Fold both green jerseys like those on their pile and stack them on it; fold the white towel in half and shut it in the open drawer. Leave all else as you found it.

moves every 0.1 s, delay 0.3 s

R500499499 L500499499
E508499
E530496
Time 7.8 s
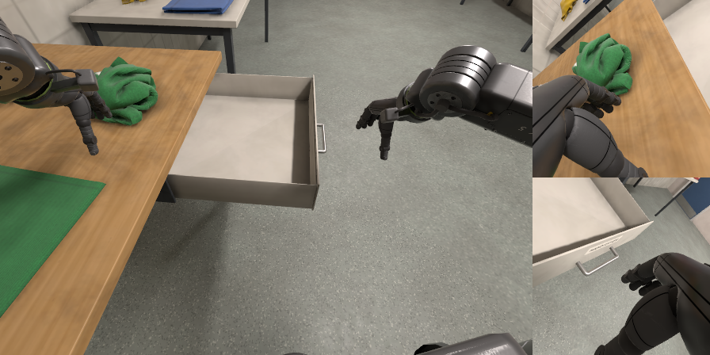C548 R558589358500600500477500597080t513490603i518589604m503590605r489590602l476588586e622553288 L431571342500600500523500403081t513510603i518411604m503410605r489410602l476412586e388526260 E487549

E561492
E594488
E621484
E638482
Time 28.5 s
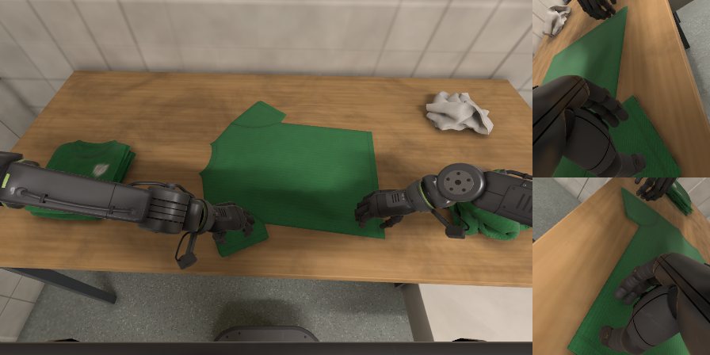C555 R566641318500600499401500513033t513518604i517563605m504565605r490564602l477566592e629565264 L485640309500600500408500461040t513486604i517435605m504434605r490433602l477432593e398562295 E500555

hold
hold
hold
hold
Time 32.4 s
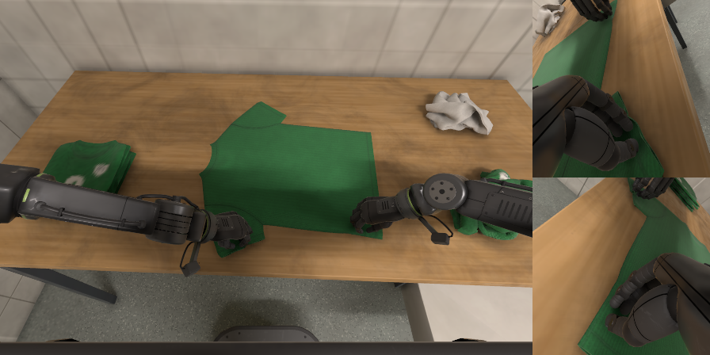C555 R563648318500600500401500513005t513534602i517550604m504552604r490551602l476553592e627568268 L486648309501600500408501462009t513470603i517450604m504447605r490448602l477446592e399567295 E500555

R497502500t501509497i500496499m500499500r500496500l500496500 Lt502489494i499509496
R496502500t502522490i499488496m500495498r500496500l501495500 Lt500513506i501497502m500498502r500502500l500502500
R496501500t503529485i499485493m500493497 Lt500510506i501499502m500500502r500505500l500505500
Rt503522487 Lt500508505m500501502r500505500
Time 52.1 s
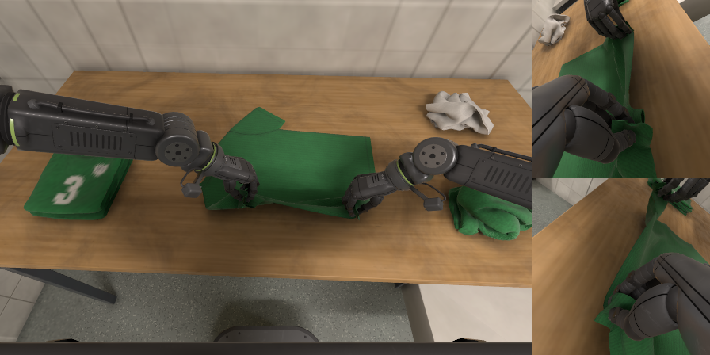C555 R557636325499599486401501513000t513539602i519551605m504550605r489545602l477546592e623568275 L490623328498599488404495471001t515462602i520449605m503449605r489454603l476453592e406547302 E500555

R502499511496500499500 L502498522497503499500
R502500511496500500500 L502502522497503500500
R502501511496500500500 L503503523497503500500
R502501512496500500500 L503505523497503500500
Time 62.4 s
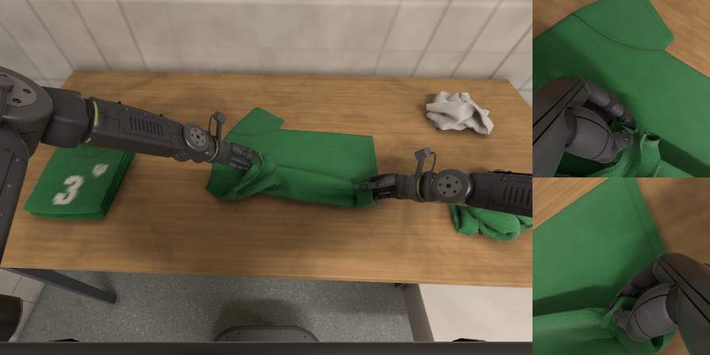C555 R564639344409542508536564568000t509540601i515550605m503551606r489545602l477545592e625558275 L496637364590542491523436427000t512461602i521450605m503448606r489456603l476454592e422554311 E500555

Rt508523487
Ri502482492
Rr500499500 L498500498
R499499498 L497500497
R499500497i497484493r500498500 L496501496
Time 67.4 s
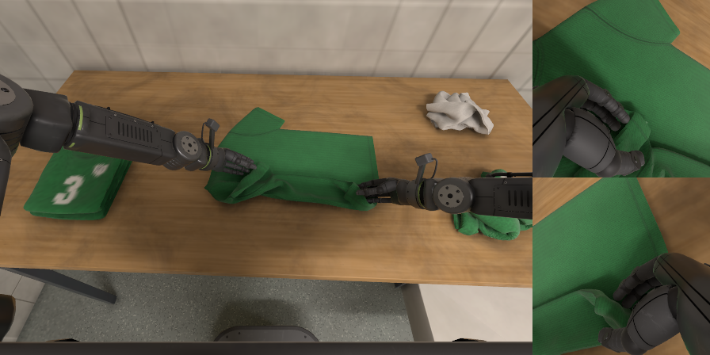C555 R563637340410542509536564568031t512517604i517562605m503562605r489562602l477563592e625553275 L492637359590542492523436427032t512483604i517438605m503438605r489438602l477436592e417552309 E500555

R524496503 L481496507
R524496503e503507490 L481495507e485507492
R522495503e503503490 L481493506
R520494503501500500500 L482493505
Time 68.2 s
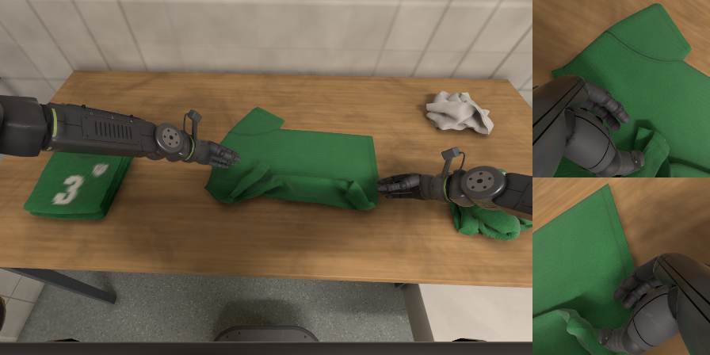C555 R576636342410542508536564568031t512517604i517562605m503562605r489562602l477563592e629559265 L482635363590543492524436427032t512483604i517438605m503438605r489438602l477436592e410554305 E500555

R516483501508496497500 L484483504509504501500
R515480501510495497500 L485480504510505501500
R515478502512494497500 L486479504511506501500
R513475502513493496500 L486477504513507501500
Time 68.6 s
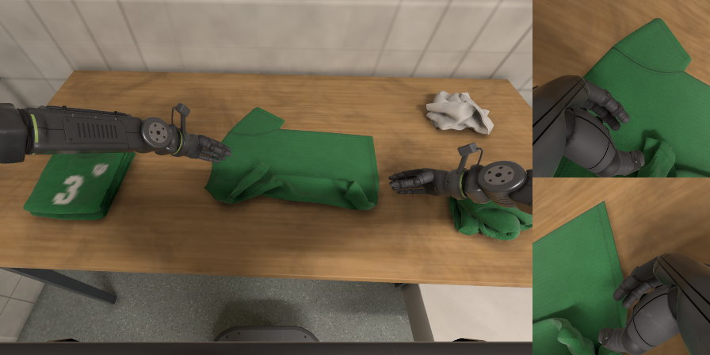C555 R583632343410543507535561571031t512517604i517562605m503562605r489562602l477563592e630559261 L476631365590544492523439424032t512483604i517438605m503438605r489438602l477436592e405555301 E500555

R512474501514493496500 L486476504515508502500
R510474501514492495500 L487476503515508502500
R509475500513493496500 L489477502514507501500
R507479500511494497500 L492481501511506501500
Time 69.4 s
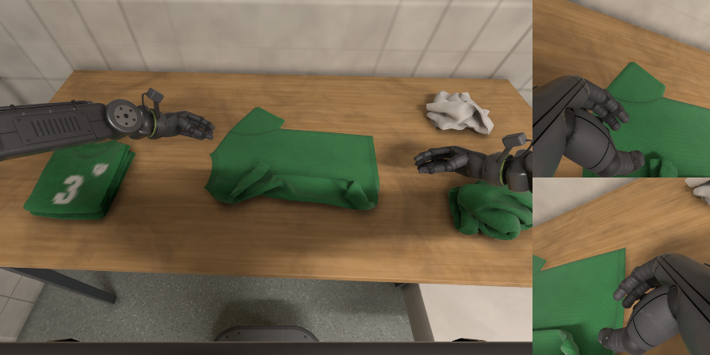C555 R592617345413549507527534590031t512517604i517562605m503562605r489562602l477563592e632557253 L467616368586550492511466407032t512483604i517438605m503438605r489438602l477436592e395557292 E500555

hold
hold
hold
R498499499502499499500 L502499498502501501500
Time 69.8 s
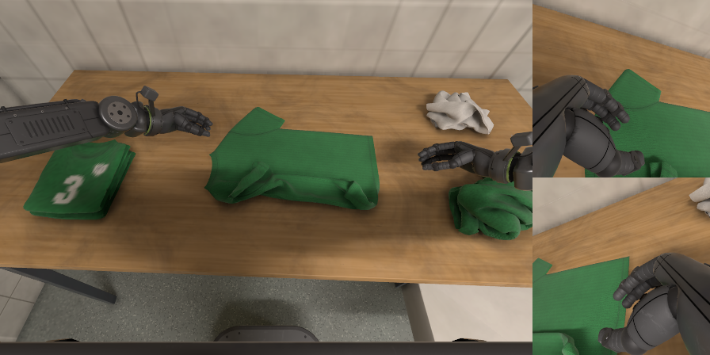C555 R592615345414550508525529592031t512517604i517562605m503562605r489562602l477563592e632556251 L466614369586550492509470405032t512483604i517438605m503438605r489438602l477436592e393558290 E500555

R496499499504497497500 L504499497505502501500
R493499498507495495500 L507499495508504503500
R491500498510493494500 L508499494511505504500
R488500497512492493500 L510499493514506505500
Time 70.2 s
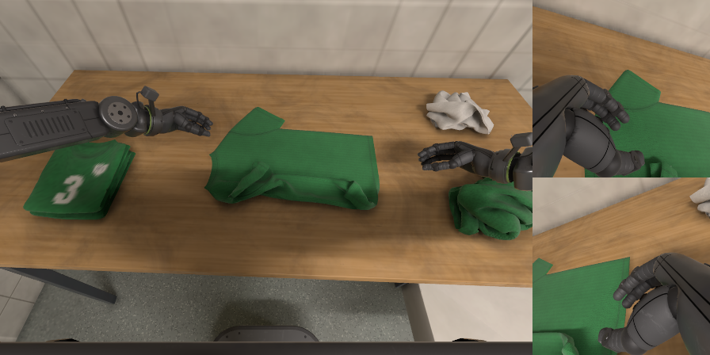C555 R592615345414551508525527593031t512517604i517562605m503562605r489562602l477563592e632556251 L467614369585551493508473404032t512483604i517438605m503438605r489438602l477436592e393557290 E500555

R487500497513491492500 L511499493515506505500
R487500498513491491500 L512499492516507506500
R487500498513490491500 L512498492516507506500
R486500498513490491500 L513499492515508507500
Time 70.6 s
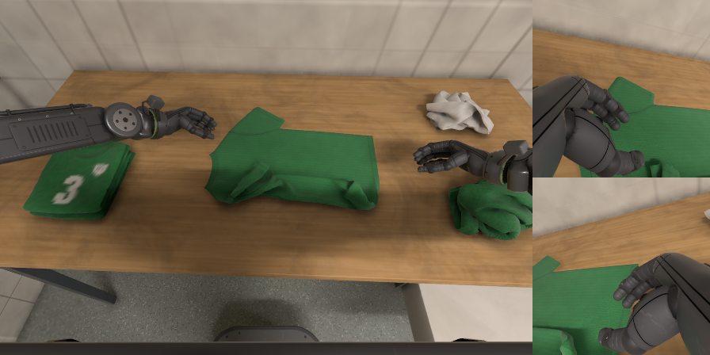C555 R589615344418557507517513598031t512517604i517562605m503562605r489562602l477563592e632556251 L470614367582557495503488401032t512483604i517438605m503438605r489438602l477436592e393557291 E500555

R486500497513490491500 L513499492515508507500
R486500497512489491500 L513499493514508507500
R486500498512489492500 L512499493514508507500
R486500498511489492500 L512499492513508507500
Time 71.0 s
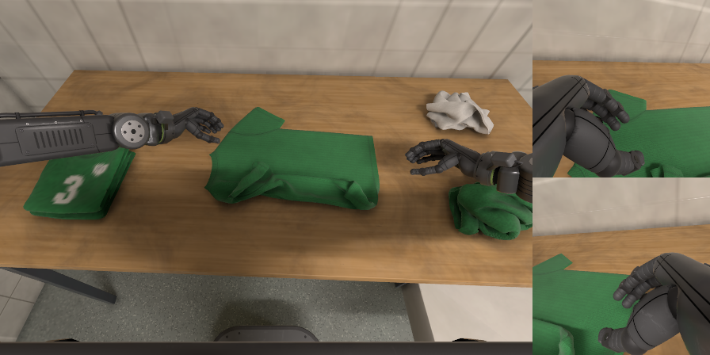C555 R585616344423564507508498600031t512517604i517562605m503562605r489562602l477563592e632557252 L474614365577563499495504400032t512483604i517438605m503438605r489438602l477436592e394555292 E500555

R486500498511489492500 L512499493512508507500
R486500498510489492500 L512499493511508507500
R486501498509489492500 L512500493510509508500
R486501498509489492500 L512500493509509508500
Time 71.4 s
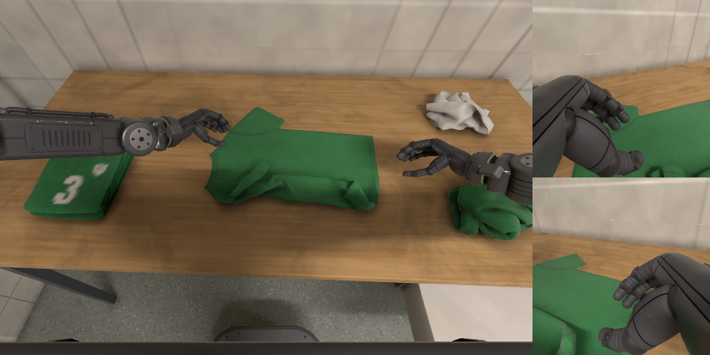C555 R580616343429570507494483598031t512517604i517562605m503562605r489562602l477563592e632558253 L478614363572570503485520403032t512483604i517438605m503438605r489438602l477436592e397550295 E500555

R486501498509489492500 L511500493508509508500e507498506
R486501499509489492500 L511500493508509508500e503501503
R486501499508489492500t500501500r500499500e498507508 L511500493507509508500t500499500m500499500l500501500e504501505
R486501499508488491500i500499500m500499500 L512500493506509508500i500501500m500501500e508497506
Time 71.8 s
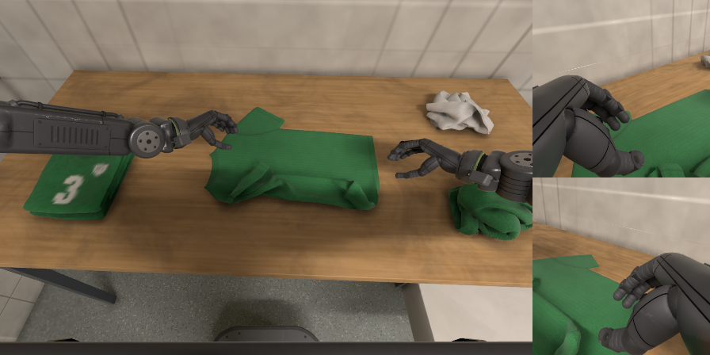C555 R576617343435576506478474594031t512517604i517562605m503562605r489562602l477563592e632559255 L482615361565576504472529408032t512483604i517438605m503438605r489438602l477436592e400547298 E500555

R486501499507488491500t500502500i500498500m500498500r500498500l500499500 L512500494505510508500t500498500i500502500m500502500r500502500l500502500e508496506
R486500500507488491500t500504500i500499500m500499500 L512499494504510508500t500494499i500503500m500501500e510495507
R486500500506488492500t501511498i500496499m500498499r500497500l500497500 L511500494504510508500t500498500i500501500m500501500l500502500e508498506
R485501499506487492500t500501500i501500500m500499500r500498500 L511501494504510508500t500496499i500502500r500502500e510498507
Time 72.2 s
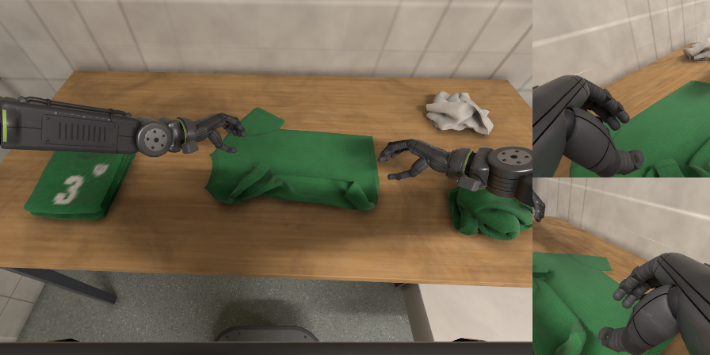C555 R571618343442582506463468587030t513518604i517561605m503561605r489561602l477563592e631560257 L486616359558582504460533415031t513482604i517439605m503438605r489438602l477437592e402546299 E500555

R485501499506487491500t501508498i500495499m500497499r500497500l500497500 L511501494504510509500t501489498i500506499m500503500r500503500l500503500e510499507
R485501499506487491500t499497501i500500501m500499501l500499500 L511502494504510509500t500499500i500502500e509500506
R486501500505487490500t500501500r500498500l500498500 L511502494504510509500t501494499i500503499m500502500r500503500l500503500e508502505
R486501500505487490500t500509498i500496500m500498500 L511502493504510509500t499504502i500500501e507505506
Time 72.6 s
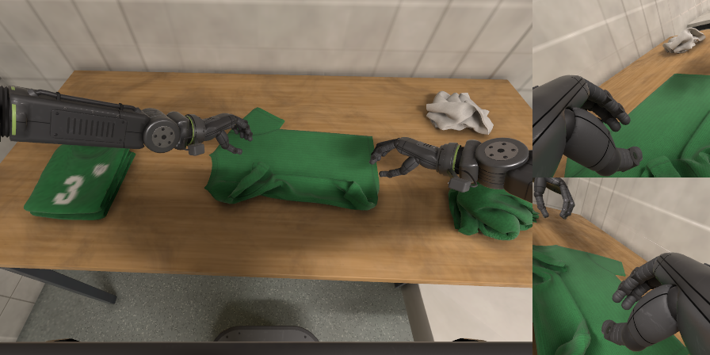C555 R566619343451587504445466576022t513524604i518559605m503559605r489558602l477560592e630562262 L490616358548588501445532423023t513477604i517442605m503440605r489441602l476439592e406544302 E500555

R485501500504487490500t500500501i500496500m500496500r500498500l500497500 L511503493504511509500t500499500i500501500r500502500l500503500e507507505
R485501499504487490500t500504499i500496499m500498499r500498500 L511503493504511510500t501490497i500506499m500503499e508507506
R485501500503486490500t501509497i500494498m500496499r500497500l500497500 L511503493504511510500t500499500i500503500m500504500r500502500l500503500e507507505
R485502499503486489500t500498500i500500501m500499500 L511504494504512510500r500502500e509508506
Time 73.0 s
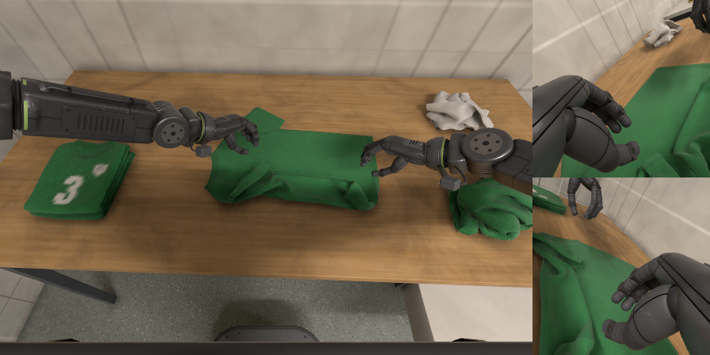C555 R562620343462592503430469564013t513530603i517555605m503557605r489556602l477558592e628562266 L493618356538592500432528432019t513475604i517444605m503442605r489444602l476442592e409545304 E500555

R485502500503486489500t500503499i500498500m500498500r500497500l500497500 L511504494503512510500t499504502i500500501m500503501r500503500l500502500e511507507
R484501500503486489500t499494503i500502501m500500501 L511504494503512510500m500499500e514502508
R485502499502486489500t500498501i500499500r500497500l500497500 L511504493503512511500t501491497i500505498m500501499r500503500l500502500e515500508
R485502499502485488500t501508497i500494498m500498499 L511504494503512511500t500499500i500502500m500503500e517502509
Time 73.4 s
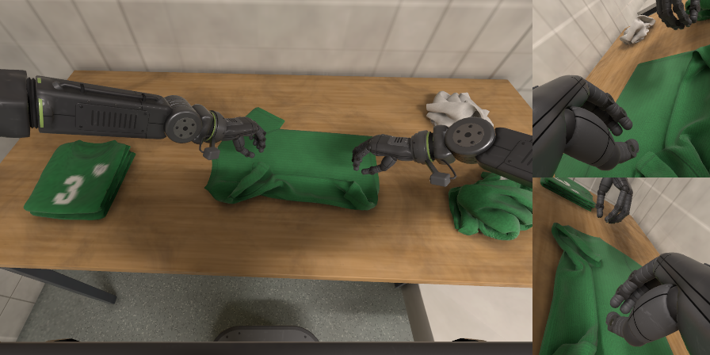C555 R557621343473596501417476550010t513531603i517553605m503554605r489553602l477555592e626562272 L497619354526596500420522444014t513473604i517447605m504446605r489447602l476445592e412546306 E500555

R485502499502485488500t500501500i500497500m500496500r500498500l500498500 L511504494502512512500t501493498i500504499m500503500r500502500l500503500
R485501500501486488500t500504499m500498499 L510504495501511511500t499504502i500498501m500500501
R486501499501488489500t501508497i500497499m500498499r500499500l500499500 L509504495501510510500t500501501i500501500m500503500r500502500
R489501499500490491500t499498502i500499501m500498501r500499500 L507503496501508509500t500497499i500502500m500501500r500501500
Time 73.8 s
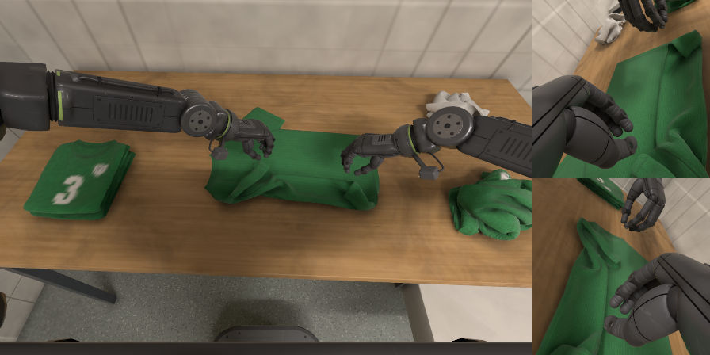C555 R552622343487599500407488534004t514534602i517549604m503552604r489550602l477552592e622562279 L501621352513599500411512457007t513469603i517451605m504448605r489449602l476447592e417546309 E500555

R492501499500492493500t500503499i500497499m500498500 L505503496501506507500t500500501i500501500
R495500499500495496500t499493503i500502501m500500501 L503501497t500495499i500501500m500501500
Ri500501500m500499500 Lt501488496i500505498m500503499
Lt500499499i500499500m500500501
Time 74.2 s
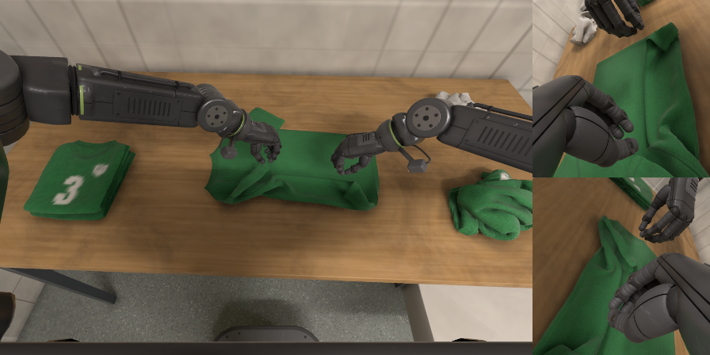C555 R549623343498600499402498521002t513534603i517548605m503550605r489549602l477551592e618561285 L503623351502600500406501466004t513468603i517452605m504450605r489451602l476449592e423546311 E500555

Lt500505502i500499501m500501501
Lt499508502i500498501m500500501
hold
R498502499 L499501499t500502500
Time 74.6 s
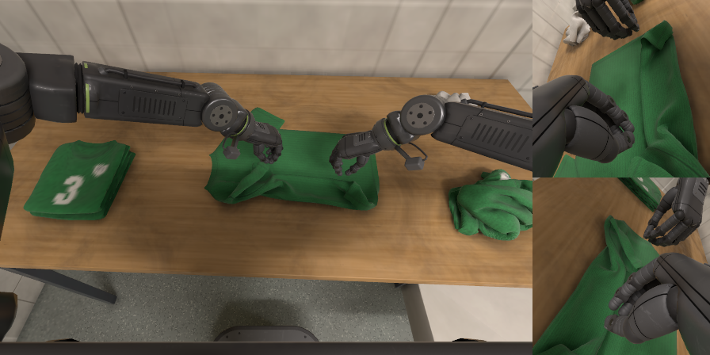C555 R548623343500600499402500519006t513530604i517549605m503549605r489549602l477551592e618561286 L504623351500600500405500467001t513465603i517452605m504451605r489451602l476449592e424546311 E500555

R497505498 L499505499
R496511498 L499511499
R495516497 L500517499
R495520497 L500520499
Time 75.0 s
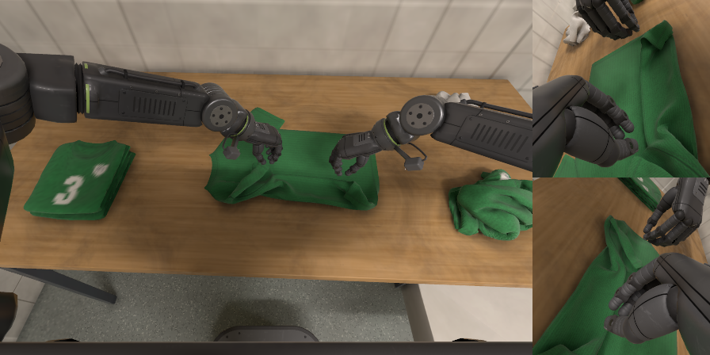C555 R548623343500600499402500519006t513530604i517549605m503549605r489549602l477551592e618561286 L504623351500600500405500467006t513470604i518451605m504451606r489451602l476449592e424546311 E500555

R495522497501500500500 L499522499
R495523497 L499523499
R496522497 L499522499501500501500
R497520497 L499520499e507511502
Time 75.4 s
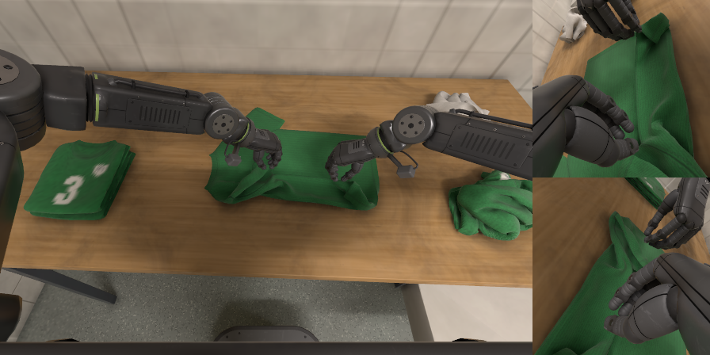C555 R547630342500600499402500519006t513530604i517549605m503549605r489549602l477551592e616564287 L504630351500600499405500467006t513470604i518451605m504451606r489451602l476449592e425551312 E500555

R498518497 L499519499e507512502
R498517497 L499517500e505512501
R498515498 L499515500e503513500
R501514498 L497513501e502515500
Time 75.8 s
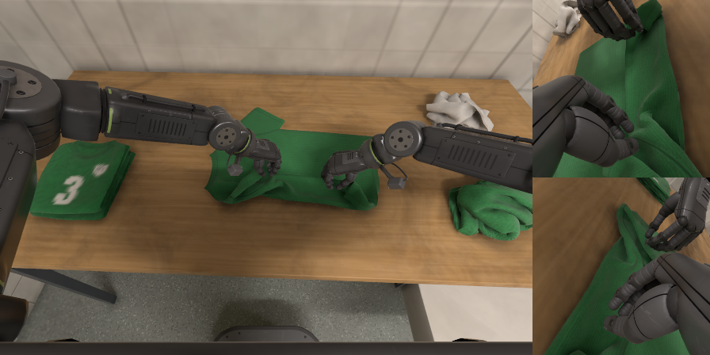C555 R546638342500600500402500519006t513530604i517549605m503549605r489549602l477551592e615568288 L503638351500600500405500468006t513470604i518451605m504451606r489451602l476449592e427555313 E500555

R505512499e498503501 L493512503e499514499
R511510498 L488510505
R515506499 L484506507
R519503499 L481503508
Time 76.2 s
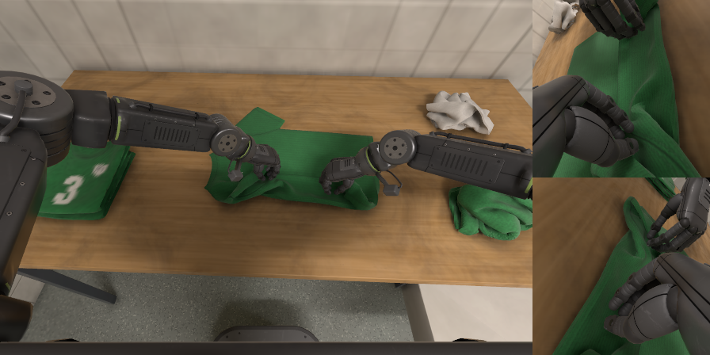C555 R546643341500600500402500519006t513530604i517549605m503549605r489549602l477551592e614570288 L503643352499600500405500468006t513470604i518451605m504451606r489451602l476449592e427559313 E500555

R520501499 L480501508
R521500500 L479500508
R522499501 L479499509
R522499501 L478499510
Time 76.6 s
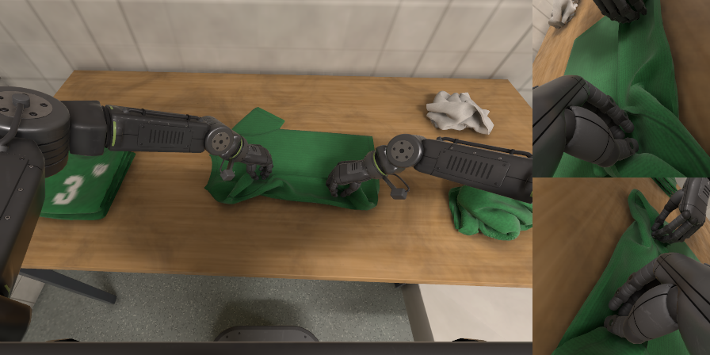C555 R551645341500600500402500519006t513530604i517549605m503549605r489549602l477551592e616570286 L498645355500600500405500468006t513470604i518451605m504451606r489451602l476449592e425562311 E500555

R522499502 L479499510
R522499502 L478500510
R523499503 L479500509
R523500502 L479499509
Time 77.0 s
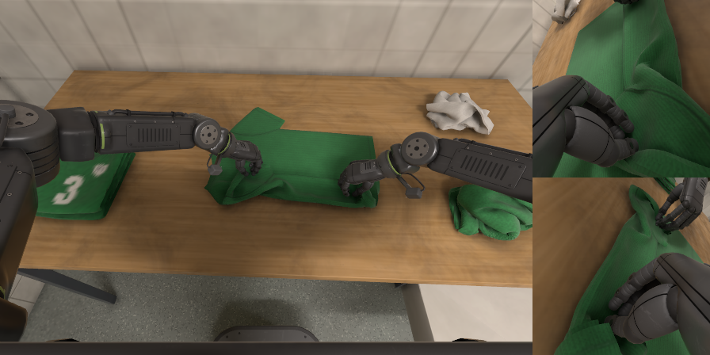C555 R559645342499600500402499519006t513530604i517549605m503549605r489549602l477551592e618570283 L490645358500600500405500468006t513470604i518451605m504451606r489451602l476449592e420565309 E500555

R522500502 L480499508e495504497
R521499502 L481500508e496503497
R519499502 L482499508
R518499502 L483499507
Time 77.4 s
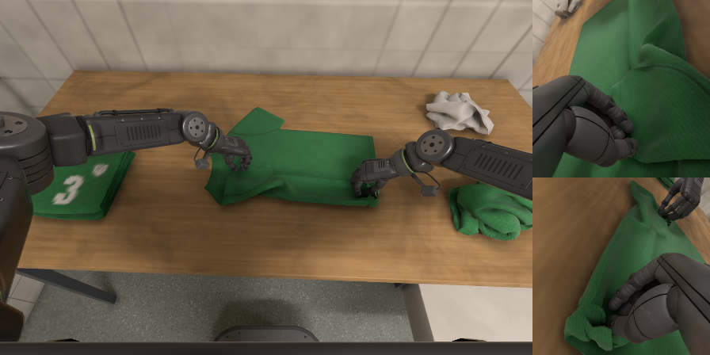C555 R567645343499600500402499519006t513530604i517549605m503549605r489549602l477551592e620570281 L483645362500600500405500467006t513470604i518451605m504451606r489451602l476449592e417567307 E500555

R517498502 L485498506
R516496502 L487497506
R514493501e501495501 L488493505
R513490501 L489490505
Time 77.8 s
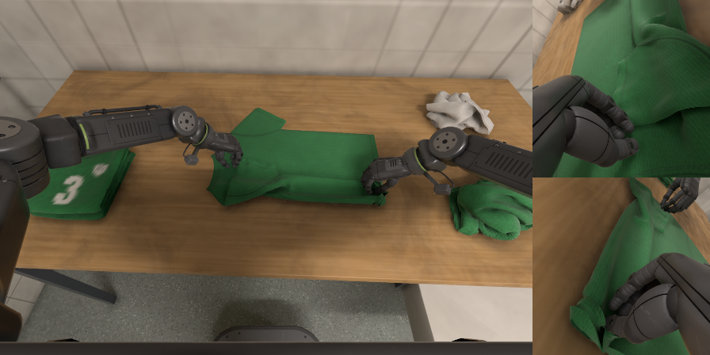C555 R575645344499600500402499519006t513530604i517549605m503549605r489549602l477551592e621570279 L476644365500600500405500467006t513470604i518451605m504451606r489451602l476449592e415568305 E500555

R513486501 L489485504
R512482501 L490482504
R512479500 L491479504
R510477500 L492478503
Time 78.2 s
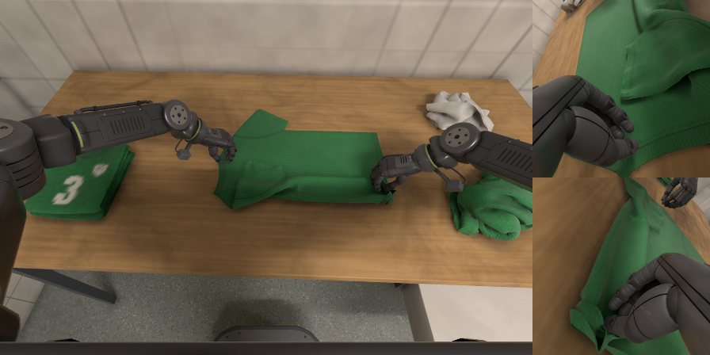C555 R580642345500600500402500519006t513530604i517549605m503549605r489549602l477551592e622568278 L473642367500600500405500467006t513470604i518451605m504451606r489451602l476449592e413568305 E500555

R509478501 L493478502
R507481500 L494480501
R505484500 L496484501e499490501
R503489500 L497489501
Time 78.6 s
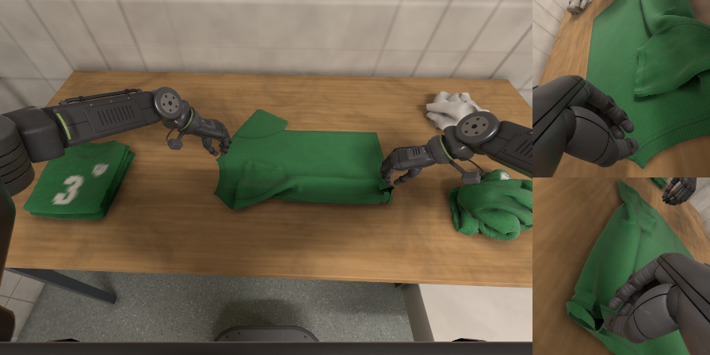C555 R584635346500600500402500519006t513530604i517549605m503549605r489549602l477551592e623565276 L470634369500600500405500467006t513470604i518451605m504451606r489451602l476449592e411564304 E500555

L498494500
hold
hold
hold
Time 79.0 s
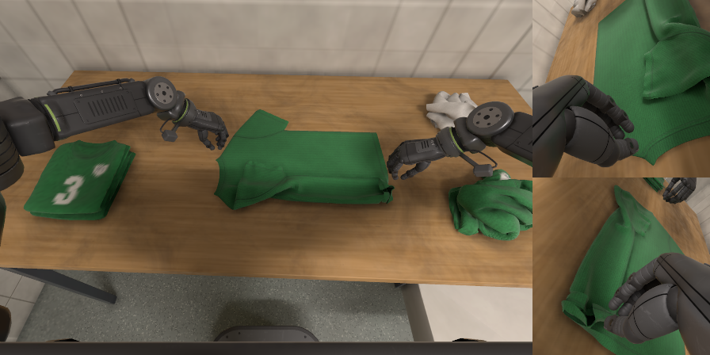C555 R585631346500600500402500519006t513530604i517549605m503549605r489549602l477551592e624564276 L469630369500600500405500467006t513470604i518451605m504451606r489451602l476449592e410562304 E500555

R498499498 L500499494
R496499498 L502498489500499500500
R494499498 L503496483500498500500
R492499498 L505495478500497499500
R490500498 L506496473500496500500
